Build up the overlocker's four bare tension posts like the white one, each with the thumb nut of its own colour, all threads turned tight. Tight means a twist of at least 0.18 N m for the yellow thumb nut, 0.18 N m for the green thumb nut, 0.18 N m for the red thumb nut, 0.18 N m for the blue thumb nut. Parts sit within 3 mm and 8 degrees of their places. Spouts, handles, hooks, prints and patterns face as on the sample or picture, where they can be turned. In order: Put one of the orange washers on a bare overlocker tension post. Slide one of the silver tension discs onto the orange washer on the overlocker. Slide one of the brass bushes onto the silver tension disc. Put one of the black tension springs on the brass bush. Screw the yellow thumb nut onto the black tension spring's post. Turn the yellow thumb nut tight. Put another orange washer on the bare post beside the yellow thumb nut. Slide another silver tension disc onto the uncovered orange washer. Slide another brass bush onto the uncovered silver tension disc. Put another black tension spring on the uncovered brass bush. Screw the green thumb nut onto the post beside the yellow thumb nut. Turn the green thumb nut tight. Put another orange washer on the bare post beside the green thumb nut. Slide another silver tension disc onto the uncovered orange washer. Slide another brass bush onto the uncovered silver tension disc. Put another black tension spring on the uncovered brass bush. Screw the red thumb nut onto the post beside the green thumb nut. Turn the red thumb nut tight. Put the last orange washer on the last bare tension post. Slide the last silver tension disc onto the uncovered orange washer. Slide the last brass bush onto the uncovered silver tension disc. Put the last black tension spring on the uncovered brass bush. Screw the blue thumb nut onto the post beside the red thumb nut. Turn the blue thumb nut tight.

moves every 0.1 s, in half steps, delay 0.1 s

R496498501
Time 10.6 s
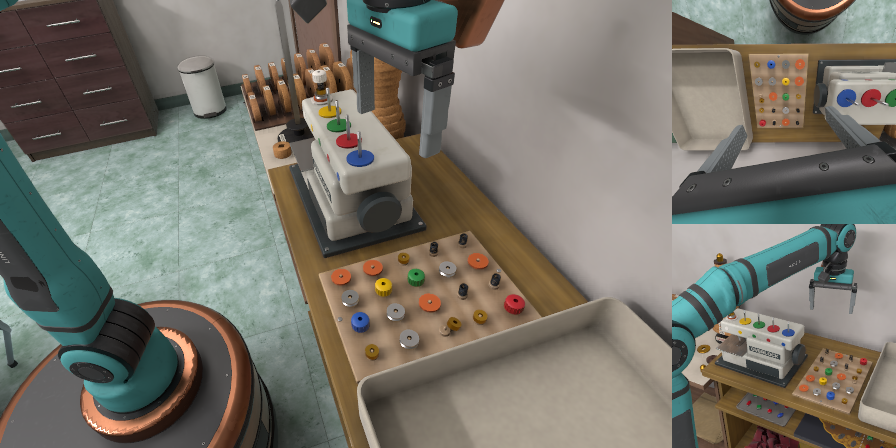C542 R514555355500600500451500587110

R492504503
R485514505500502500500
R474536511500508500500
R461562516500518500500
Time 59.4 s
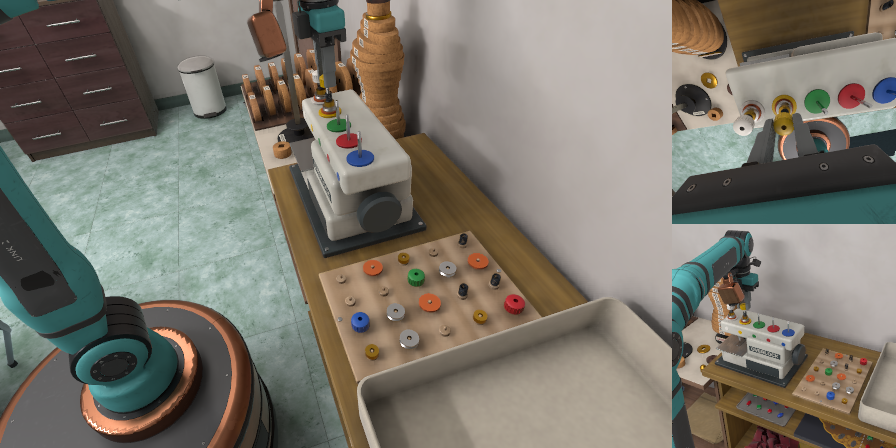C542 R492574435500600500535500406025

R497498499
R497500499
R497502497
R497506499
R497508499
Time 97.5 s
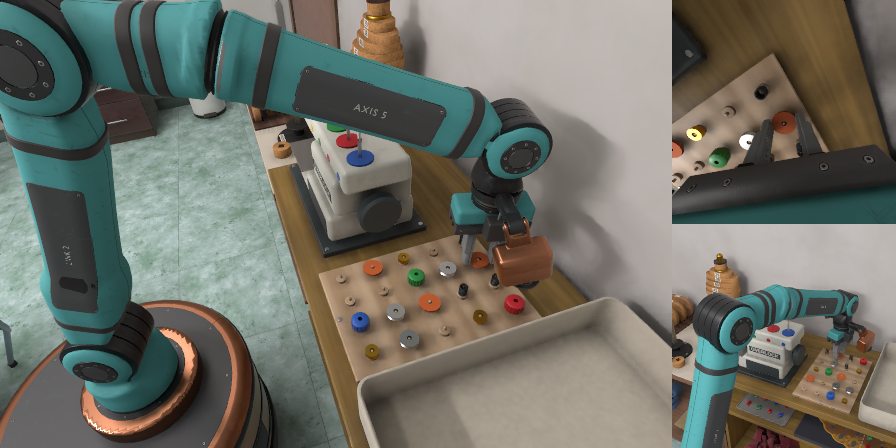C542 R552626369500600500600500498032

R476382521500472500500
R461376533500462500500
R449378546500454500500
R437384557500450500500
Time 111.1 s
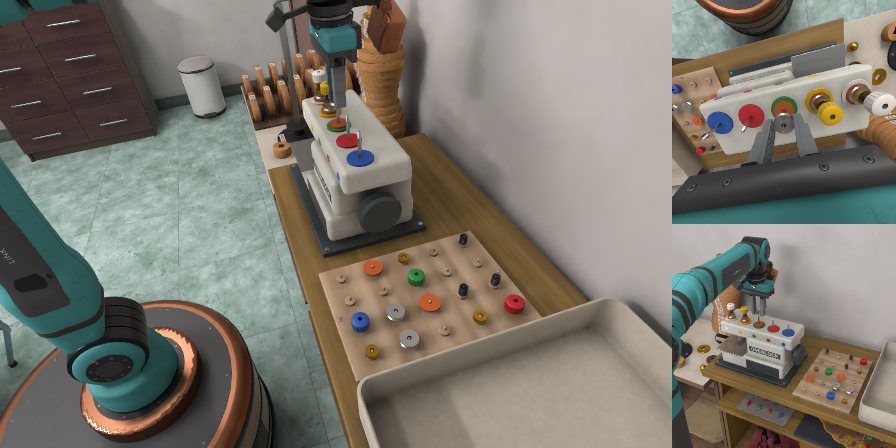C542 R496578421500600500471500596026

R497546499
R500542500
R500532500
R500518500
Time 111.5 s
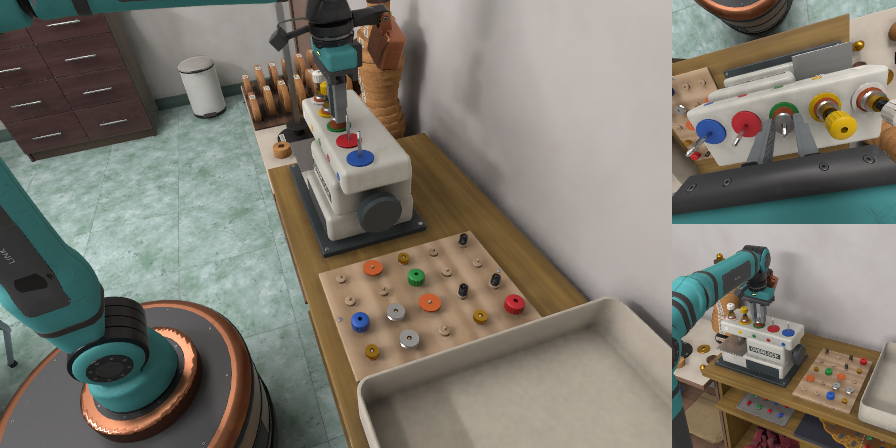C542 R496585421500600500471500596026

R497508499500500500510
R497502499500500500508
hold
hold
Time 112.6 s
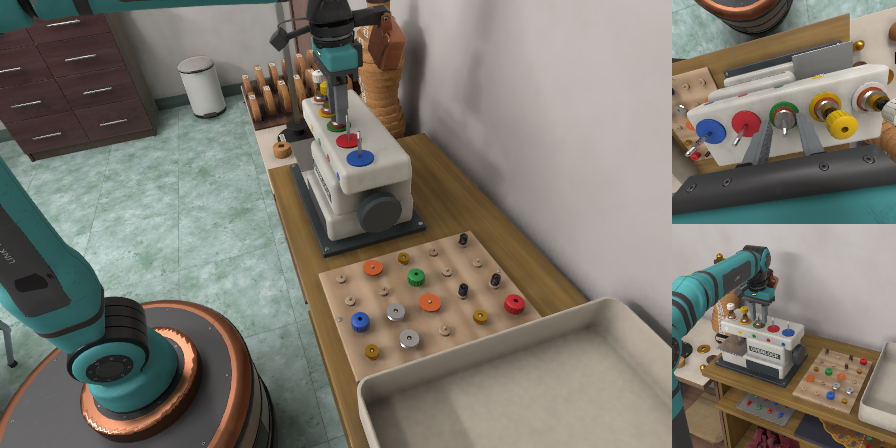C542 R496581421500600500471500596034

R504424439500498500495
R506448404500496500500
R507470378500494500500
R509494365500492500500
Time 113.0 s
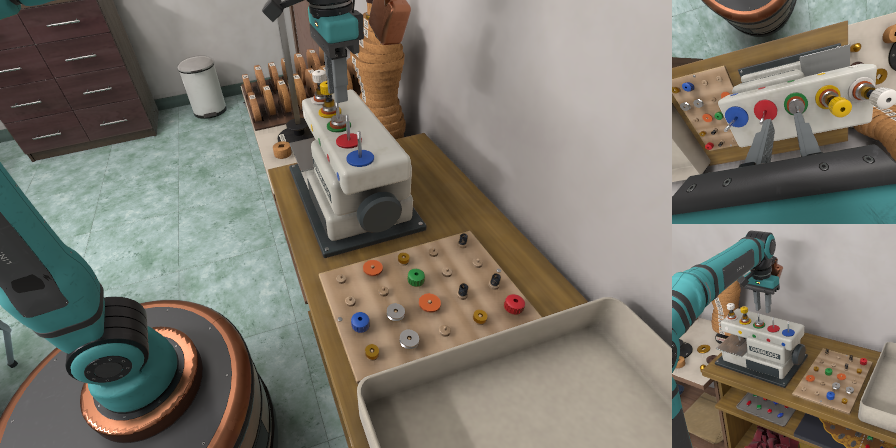C542 R497570411500600500470500595029

R509514361499492498500
R509532361497492499500
R510544362497492499500
R509554365498490501500
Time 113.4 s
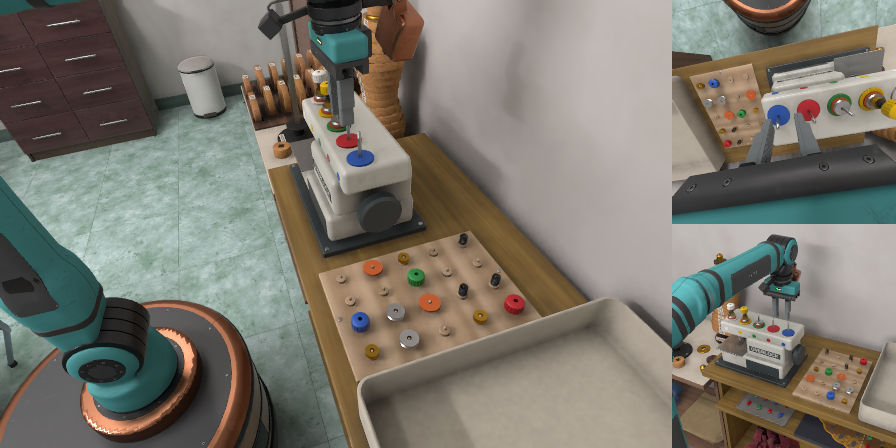C542 R499572389500600501466499594029

R510562369498490501500
R510568373498490501500
R508574376497492499500
R508582380499492498500
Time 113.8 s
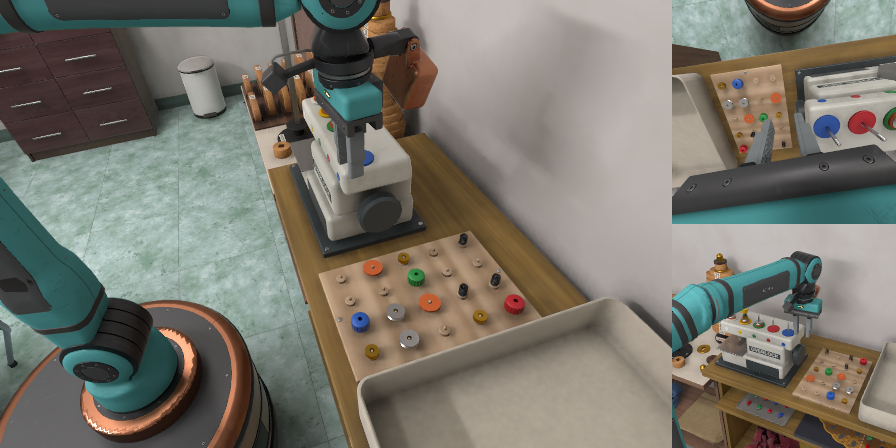C542 R501582368500600500461499592029

R507586383499492498500
R506590387499492498500
R506594392498492501500
R507600395498492501500
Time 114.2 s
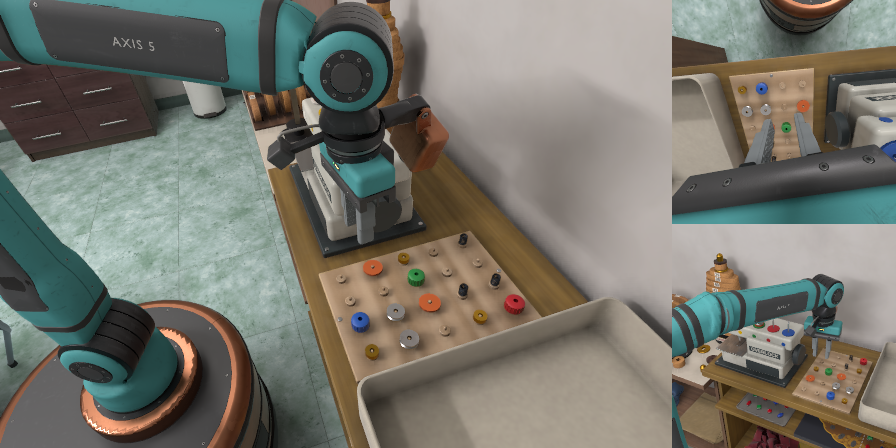C542 R502596349500600501457499590029

R507604402498492501500
R504606411497492499500
R503600425
R502584446
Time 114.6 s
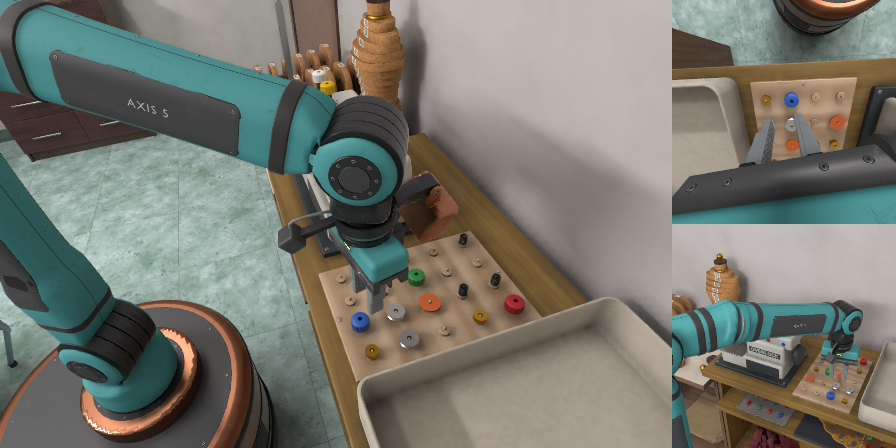C542 R504613333500600500453499588029

R501560468500498500500
R499536485500498500500
hold
hold
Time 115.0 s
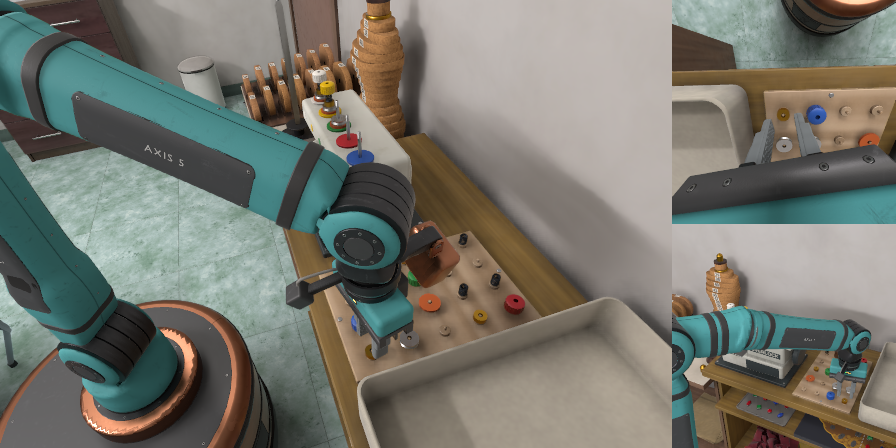C542 R504623328500600500452500588029

hold
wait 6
R497502503
R497508503
R497518503
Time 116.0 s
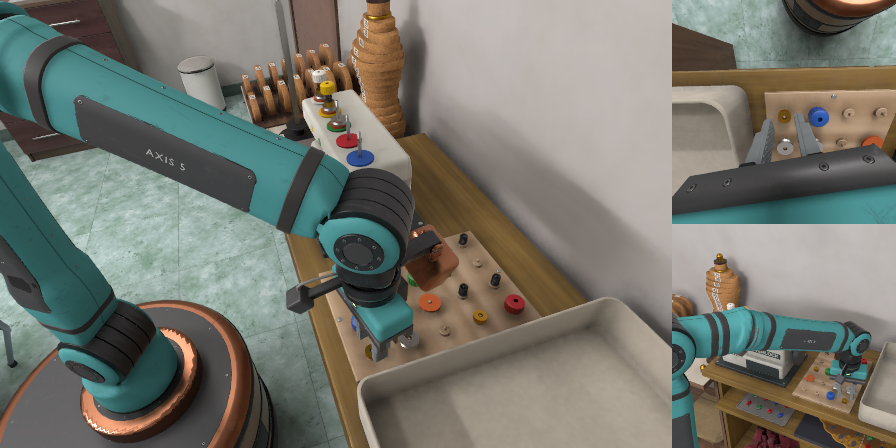C542 R504624328500600500452500588029

R498524501
R498524501
R498518501
R498510501
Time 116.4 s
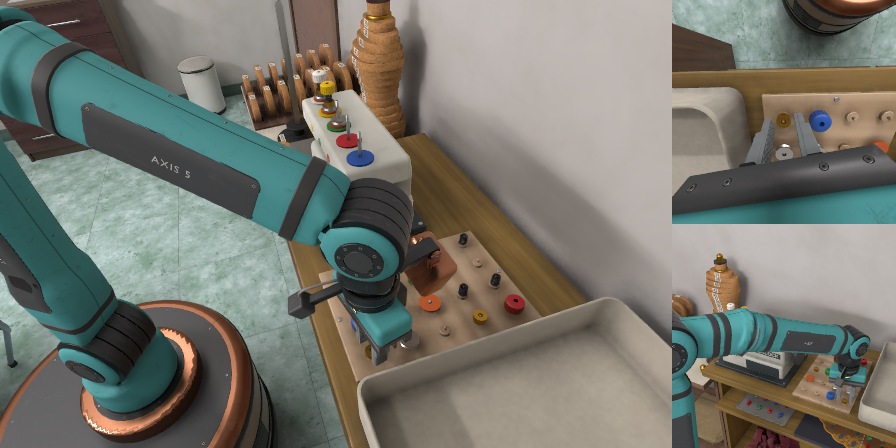C542 R504627328500600500452500588029

hold
hold
R498498501500500500471
hold
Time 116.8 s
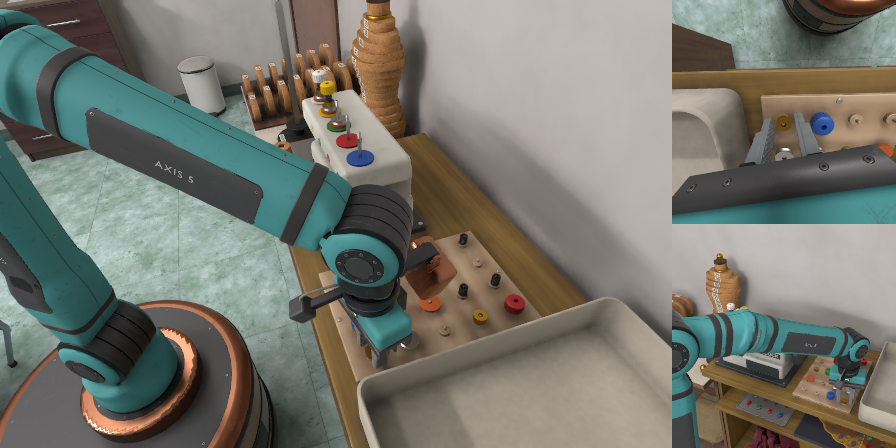C542 R504629328500600500452500588029

hold
hold
R498496501
R498484501
R497468503
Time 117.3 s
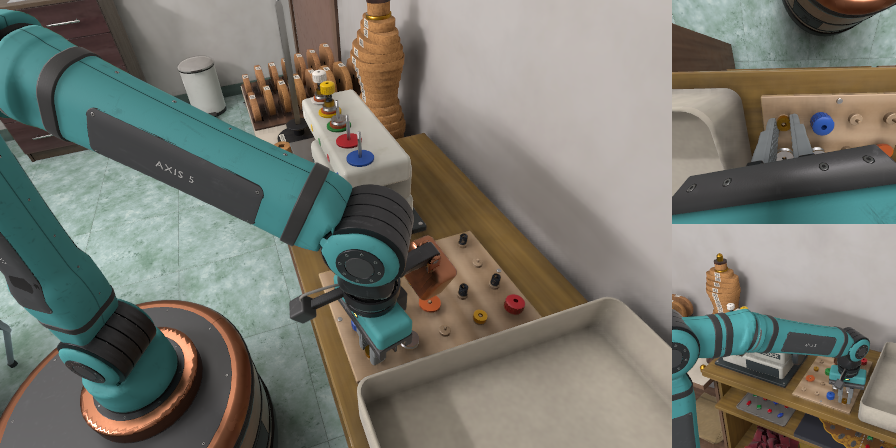C542 R504628328500600500452500588018

R495438517499502498500
R493412534499506498500
R493394558500510500500
R491388576500516500500
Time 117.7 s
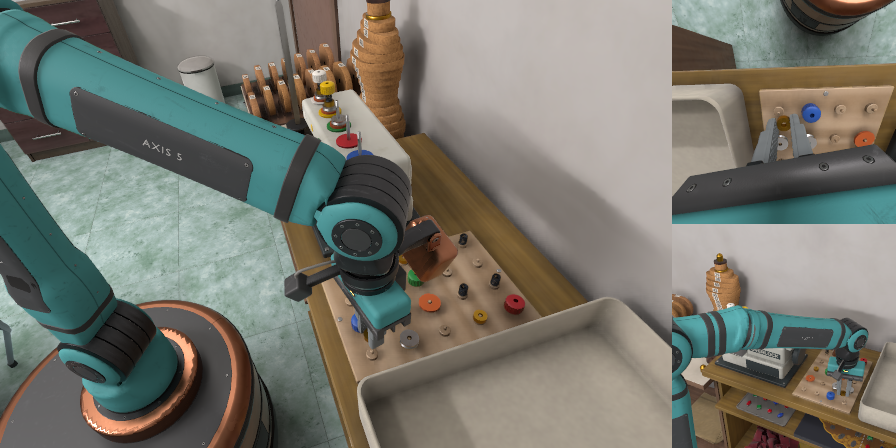C542 R504617333500600500454500589018

R491388586500520500500
R490388595500522500500
R487392600500522500500
R489398606502522499500
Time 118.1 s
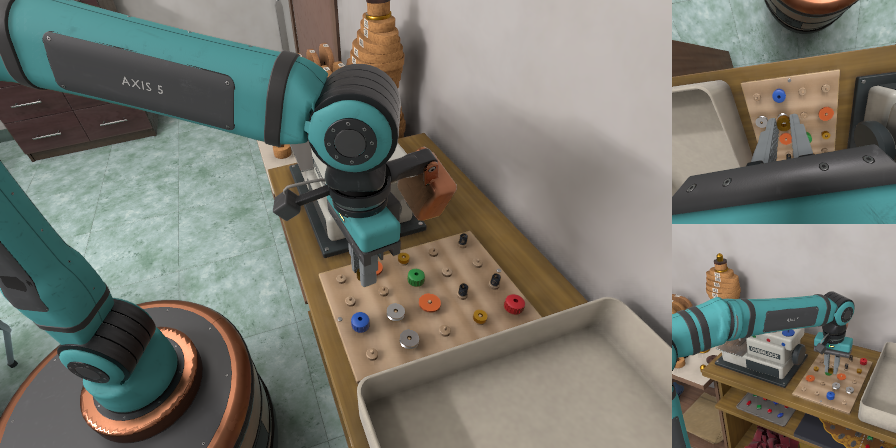C542 R503599347500600499465501594018

R486404609502520499500
R488408613502520499500
R487412617500522500500
R487418622501522502500
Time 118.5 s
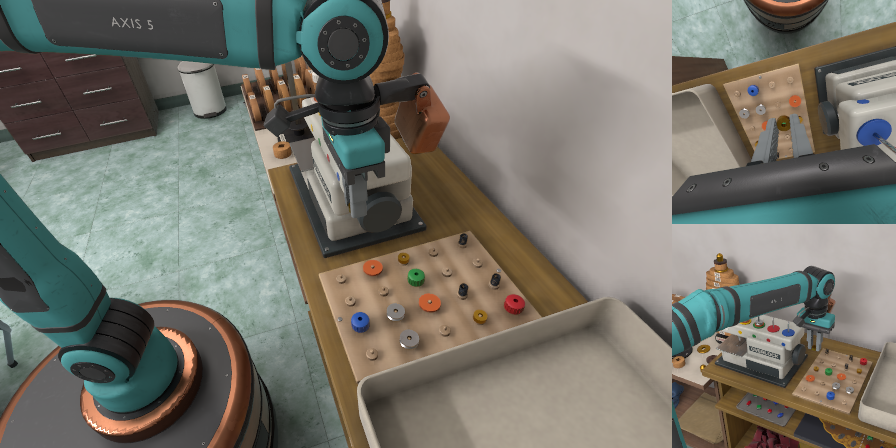C542 R501584365500600499476501597018

R486426626503522501500
R486434631502522499500
R486444633502522499500
R486454637502522499500
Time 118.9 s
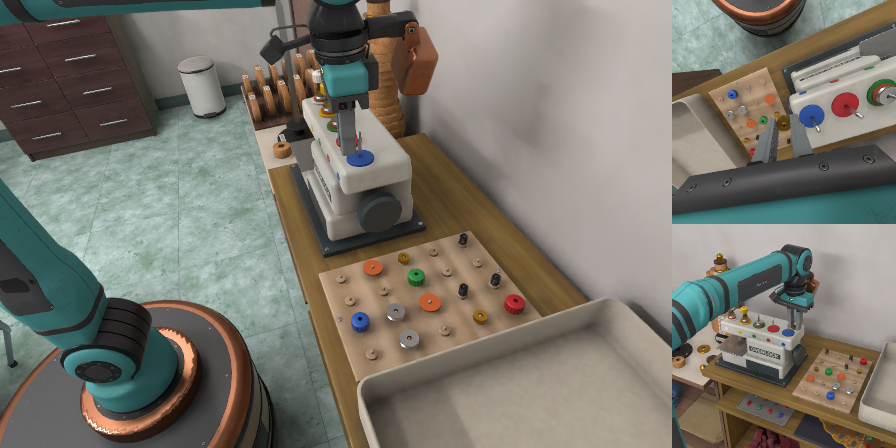C542 R499573385500600499488501599018

R487466641502522499500
R485480641501522502500
R486498637501518502500
R487514624503514501500
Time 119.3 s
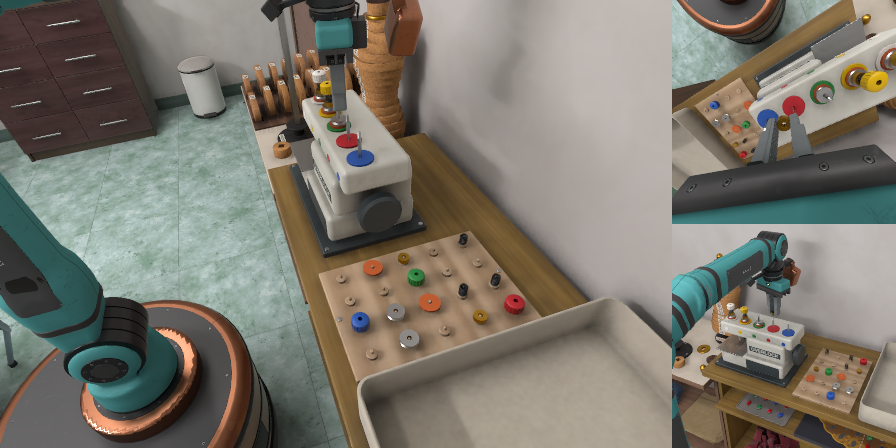C542 R497569408500600499500501600018

R490526595502508499500
R493528562
R496522531
hold
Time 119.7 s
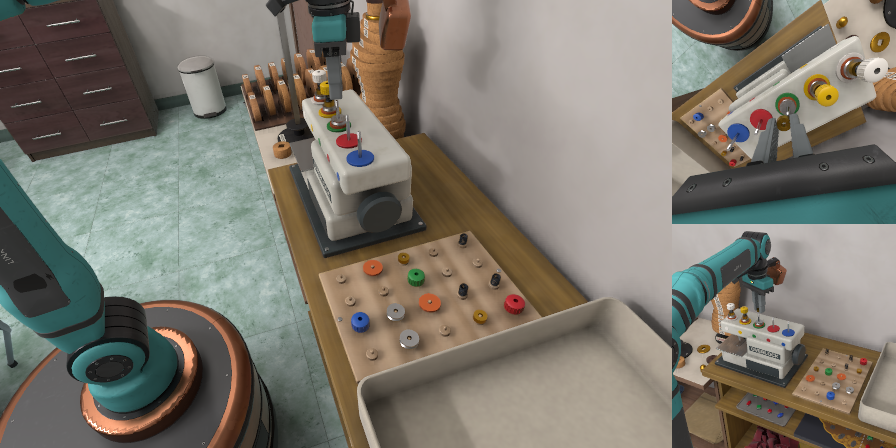C542 R496573420500600500504500600018

hold
R498500501
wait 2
R497502499
R497504499
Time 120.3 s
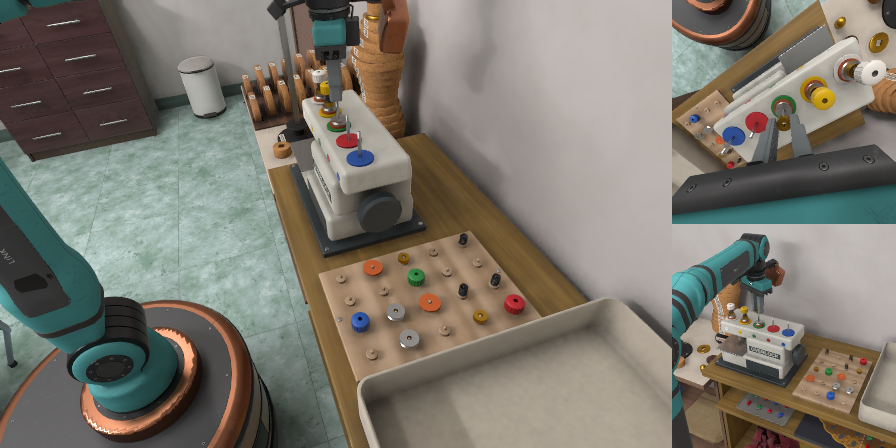C542 R496574421500600500504500600018

R497508499
R499510498
R499516498
R497522499
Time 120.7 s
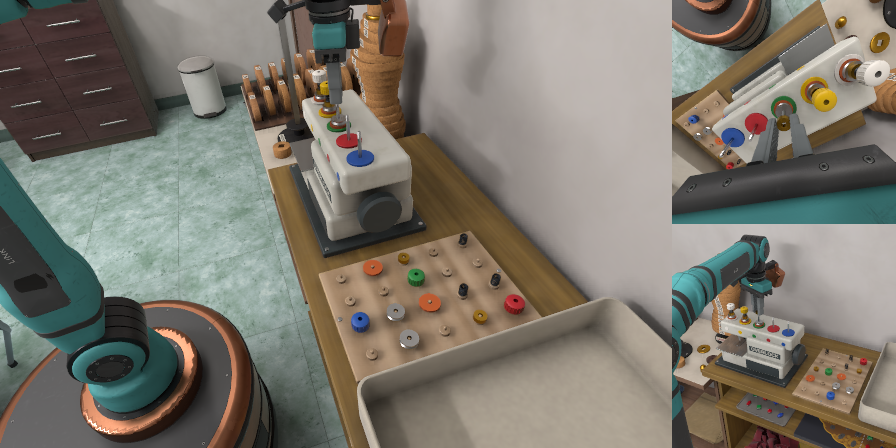C542 R496576421500600500504500600018

R498530501
R498536501
R498534501
R497526499
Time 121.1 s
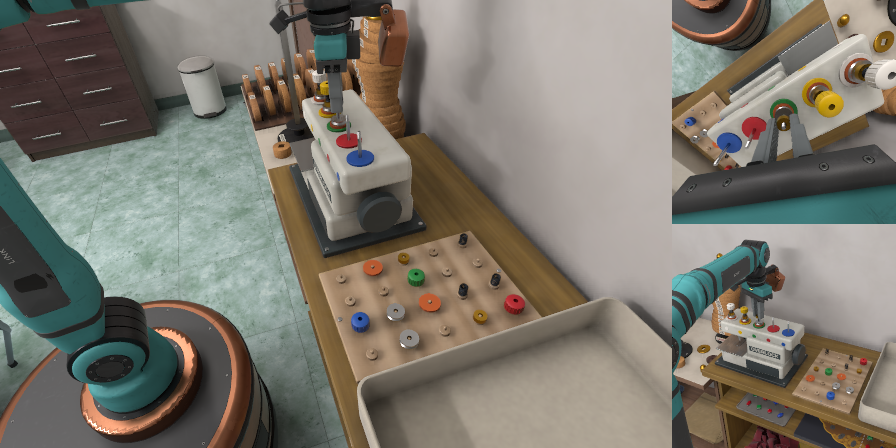C542 R496581421500600500504500600018

R497514499
R499506498500500500510
R499502498500500500509
hold
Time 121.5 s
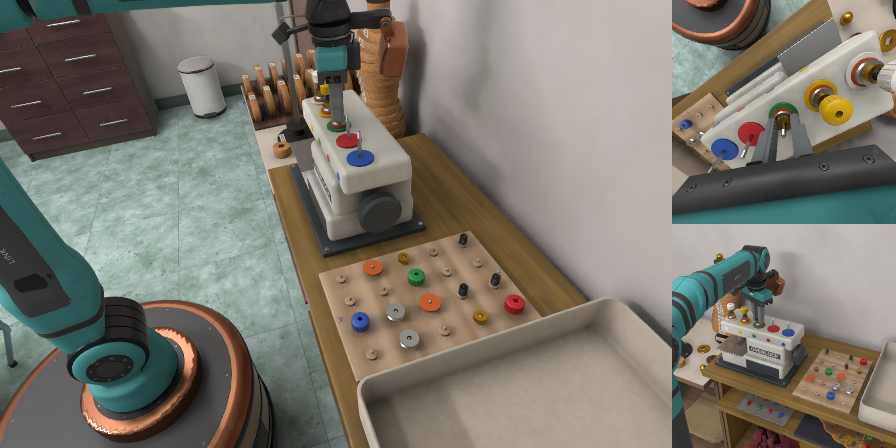C542 R496584421500600500504500600028

hold
hold
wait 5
R497482499
R499464498500502500500
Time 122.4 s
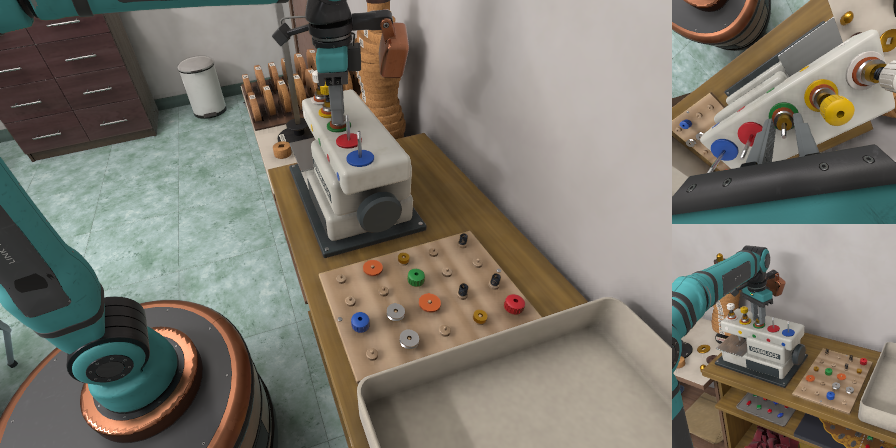C542 R496584421500600500504500600027

R502432495500504500500
R507410491500508500500
R526404478500520500500
R544416463500532500496
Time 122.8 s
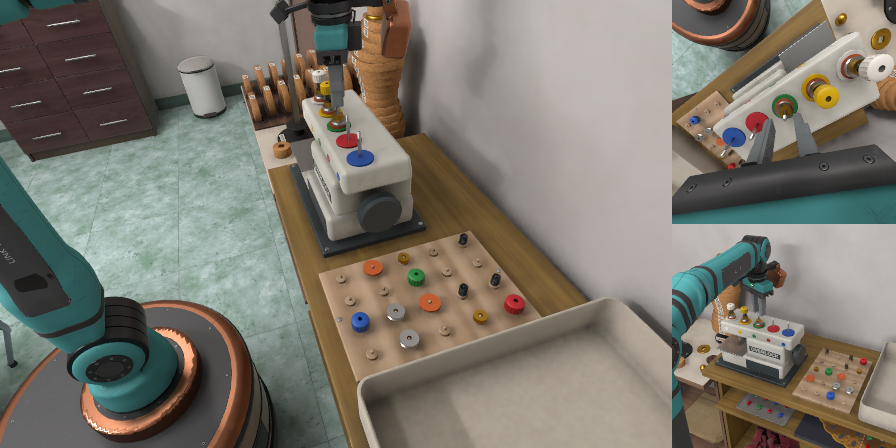C542 R497572419500600500508500600027

R563446450500542500500
R574474441500548500500
R578500438500552500500
R579518437500552500500
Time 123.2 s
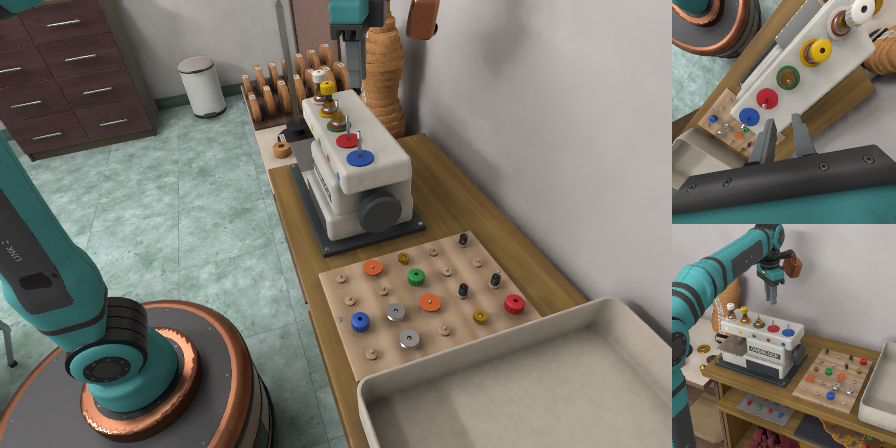C542 R508566411500600500533500595023

R578532438499552498500
R574544439499552498500
R571552443497552499500
R567558444498552501500
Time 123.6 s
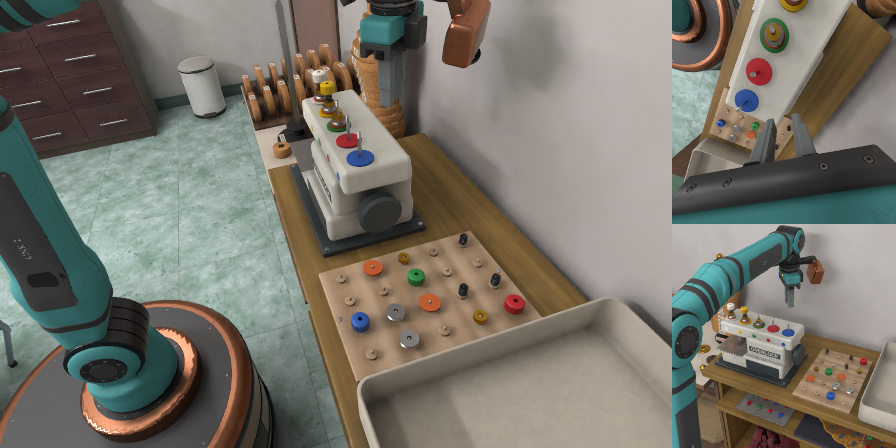C542 R521572401500600500559500581023

R566562447500550500500
R563568450500550500500
R560572453499550498500
R556576454499550498500
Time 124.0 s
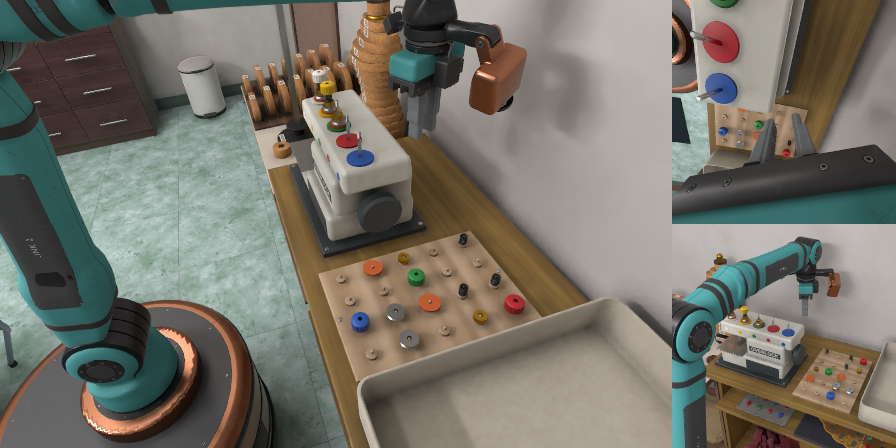C542 R532583393500600500579500561023

R556586454499548498500
R556594454500542500500
R556610456500528500500
R555618457
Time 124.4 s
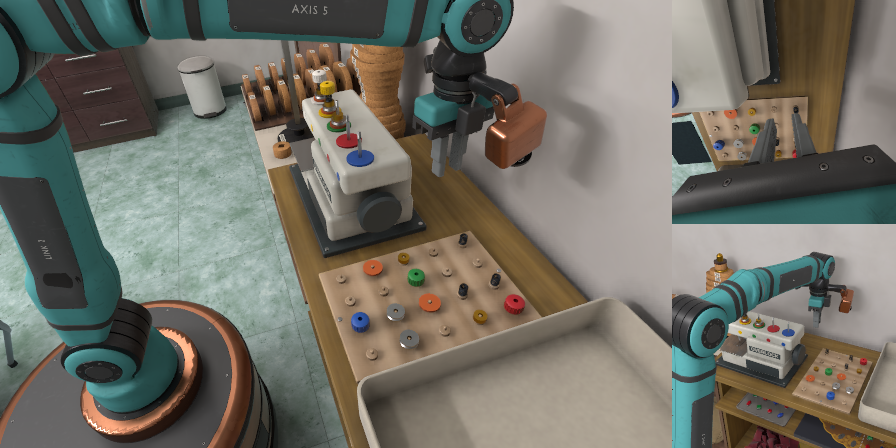C542 R541598386500600501591500541023

R546624462
R536620470
R521600482
R509572490
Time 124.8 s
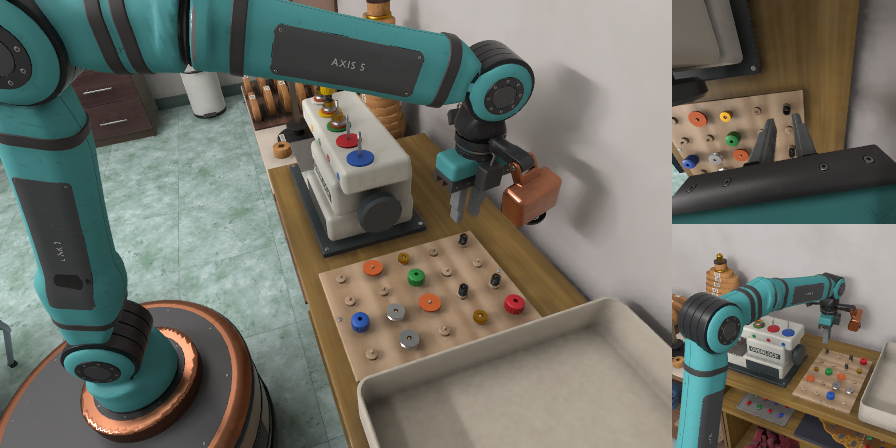C542 R548618381500600501592500539023

R501540496
hold
R498504501
hold
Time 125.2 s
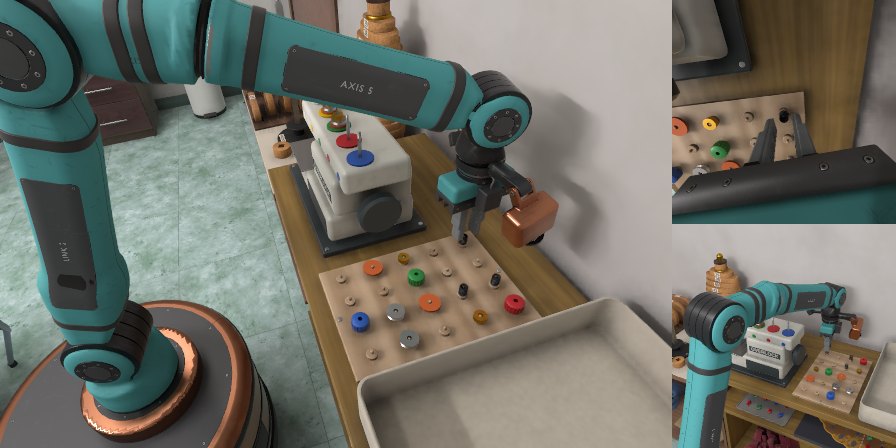C542 R549623380500600500592500539023

hold
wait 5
R497500503
R497506503
R497514503
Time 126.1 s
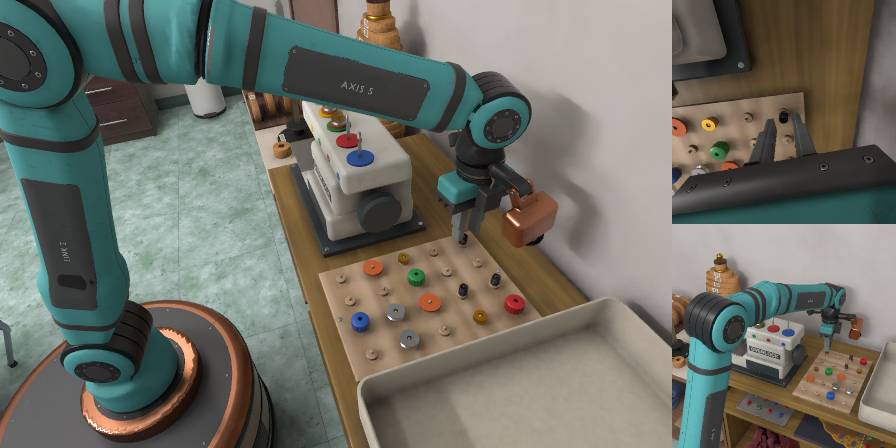C542 R549624380500600500592500539023

R496520501
R496520501
R496516501
hold
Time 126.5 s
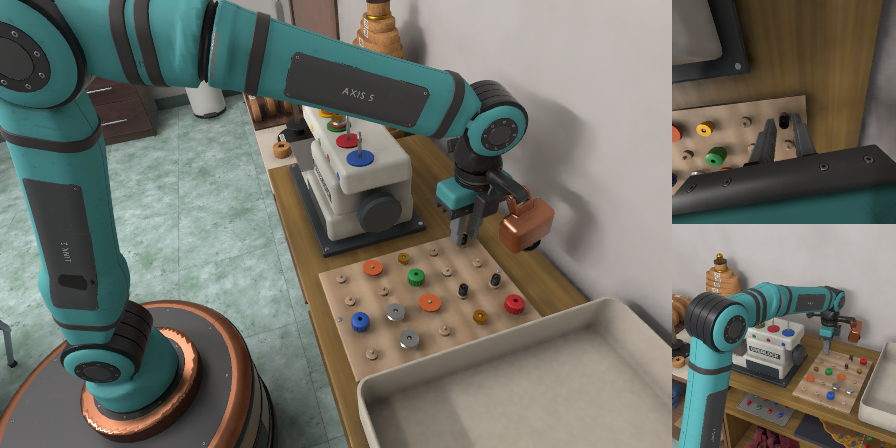C542 R548627380500600500592500539023

hold
R498500501
R498498501500500500477
hold
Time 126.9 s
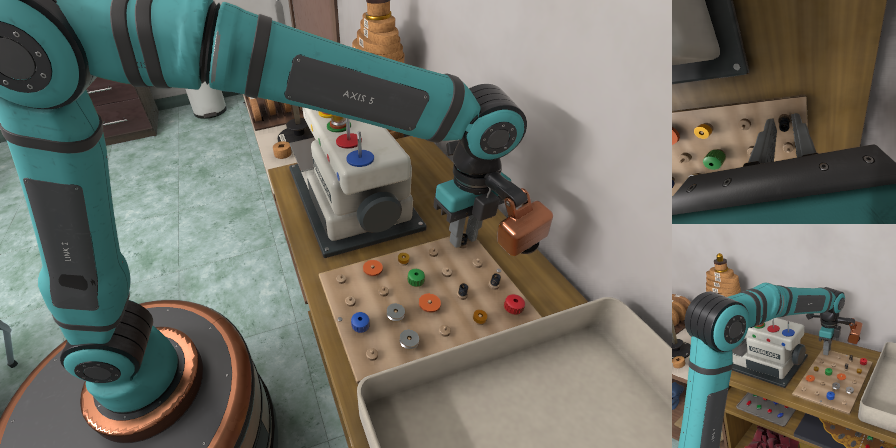C542 R548628381500600500592500539013

hold
hold
R498490501
R498478501
R498454501
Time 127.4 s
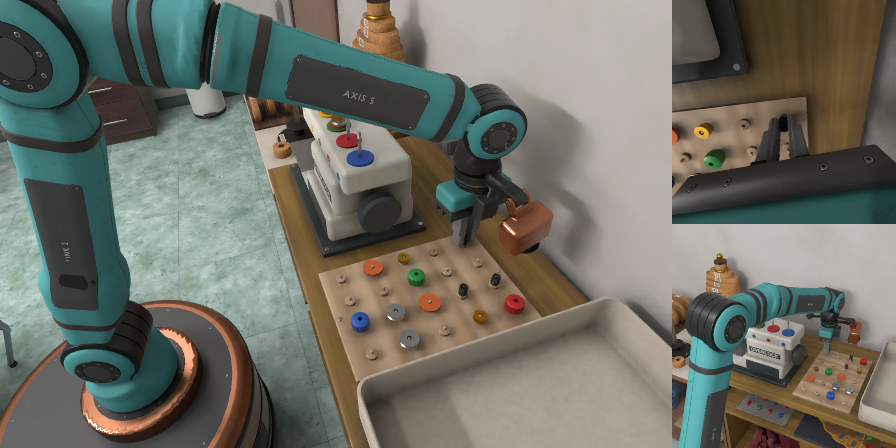C542 R548627381500600500592500539012

R496422501
R493394505
R484376510
R474370518500496500500
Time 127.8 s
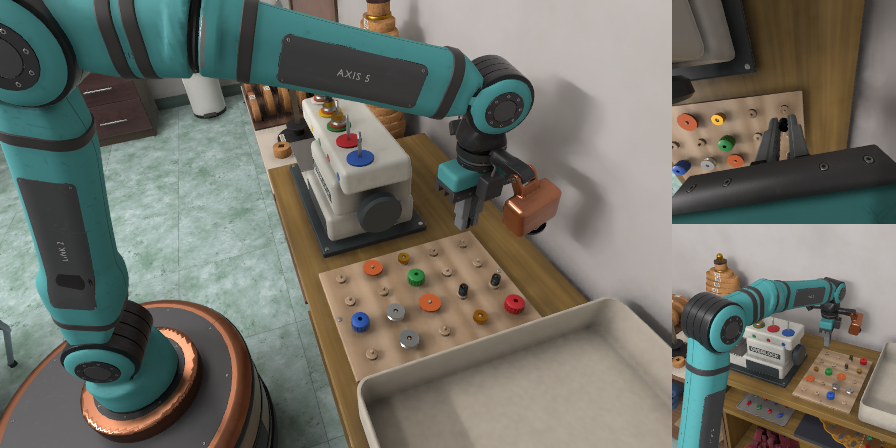C542 R548613381500600500592500539012

R461374529500490500500
R450388537498478501500
R445406541500466500500
R441424543500458500500
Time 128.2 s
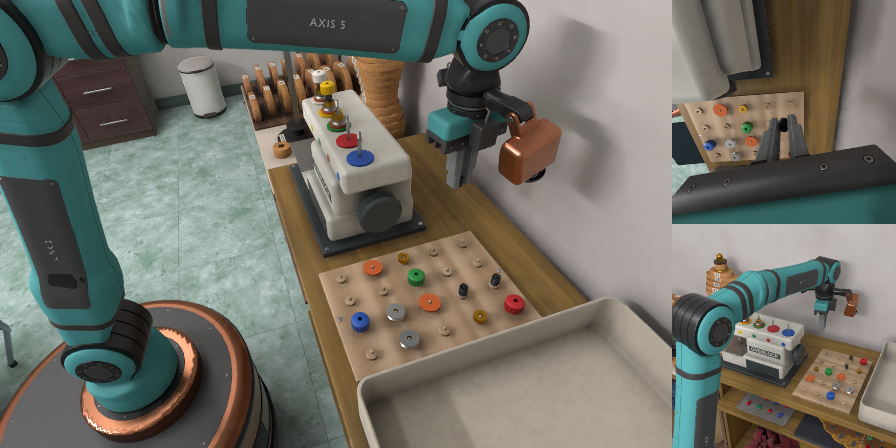C542 R541595386500600500588500548012

R440434545500454500500
R437442548500452500500
R435448549500452500500
R431454550500452500500
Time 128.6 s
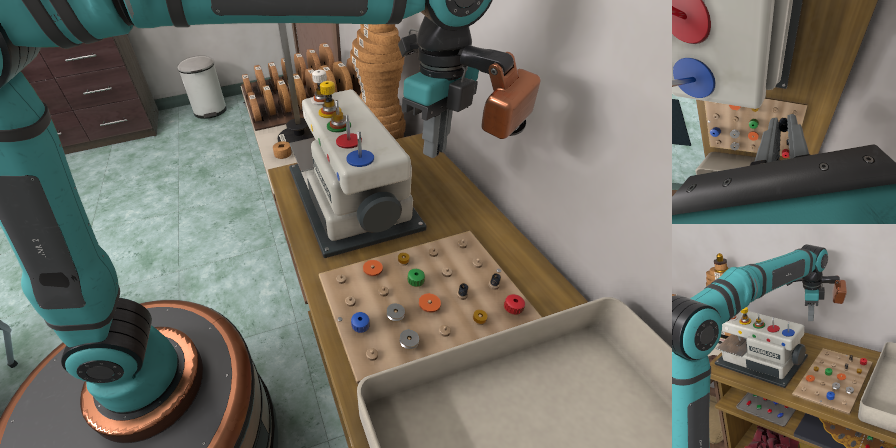C542 R532585393500600500572500569012

R429456551500452500500
R428460554500452500500
R428464554501452502500
R428466554501452502500
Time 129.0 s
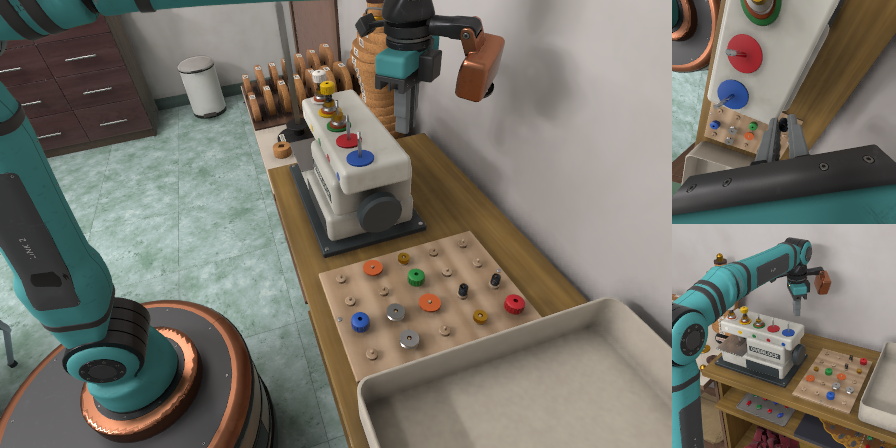C542 R521579402500600499551501586012

R428468554502452499500
R426470554502452499500
R424474555502452499500
R425478557501454502500
